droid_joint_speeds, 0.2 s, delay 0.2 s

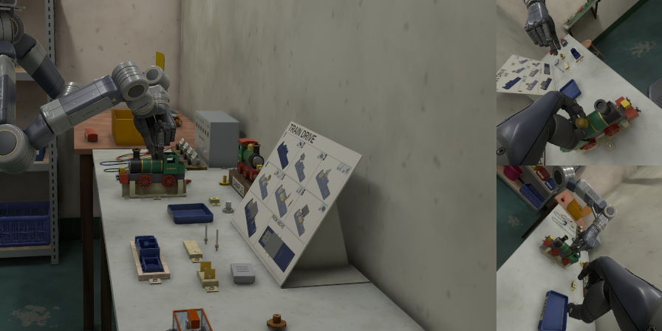R joints 65 37 -55 99 77 -88 -70, 469 -217 203, 30 14 -94, 21 96 20, 32, tips 14 14 124, 15 79 125, 6 43 74, -10 40 66, -21 39 60. L joints 15 46 -45 70 63 -85 -61, 513 24 129, 1 1 -100, 1 100 1, 13, tips 15 -35 123, 24 -62 125, 6 -63 125, -10 -43 56, -22 -41 51. Torso joints 652. Base. Camera 256 -1803 517, 28 94 -22, 96 -27 5

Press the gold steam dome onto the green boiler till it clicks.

[-0.01, 0.01, 0.00, -0.02, 0.00, 0.01, 0.00, 0.67, 0.000, 0.000, 0.000, 0.000, 0.000, 0.000, 0.000, 0.000, 0.000, 0.000, 0.000, 0.000, 0.000, 0.000, 0.000, -0.01, -0.01, 0.00, -0.06, -0.01, 0.04, -0.05, 1.00, 0.000, 0.000, 0.000, 0.000, 0.000, 0.000, 0.000, 0.000, 0.000, 0.000, 0.000, 0.000, 0.000, 0.000, 0.000, -0.001, 0.000, 0.000, 0.00]
